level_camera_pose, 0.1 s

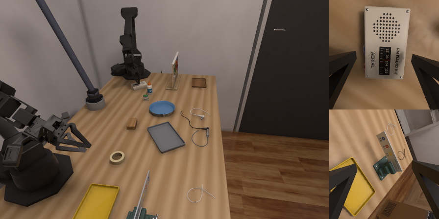R -227 360 365, 78 62 -8, 52 -71 -48, 66. L -193 507 1111, 15 99 6, 41 0 -91, 66. Camera 558, -1 55 83, 100 2 0
R443590341578562492552429452066 L452627528515599506541500409066

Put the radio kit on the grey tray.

L452627527516599506542499409066
